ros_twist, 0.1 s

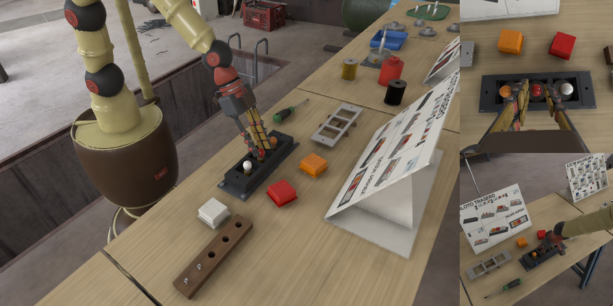R 617 94 70, 45 -1 -89, -2 -100 0, 31. Base. Camera 1005 -461 628, -51 56 -65, 78 62 -8

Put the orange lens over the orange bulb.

twist: {linear: {x: 0.101, y: 0.046, z: 0.139}, angular: {x: 0.00, y: -0.01, z: -0.13}}
gripper: {position: 0.071}
cmd_vel: {linear: {x: 0.000, y: 0.000}, angular: {z: 0.00}}
